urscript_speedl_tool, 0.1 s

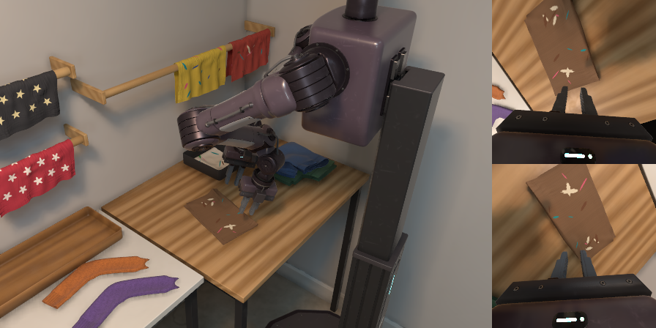R -24 934 1329, -27 95 -16, -94 -30 -17, 24. L 28 934 1169, -32 95 6, 94 31 17, 24. Base. Camera 1822, 1 54 84, 100 -3 0

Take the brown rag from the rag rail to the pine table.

speedl(in_tool([0.077, -0.052, -0.004, 0.03, -0.11, 0.63]), a=5) # right
rq_move(199) # right
speedl(in_tool([-0.048, -0.054, 0.014, -0.16, 0.12, 0.60]), a=5) # left
rq_move(198) # left
set_base([0.000, 0.000, 0.00])
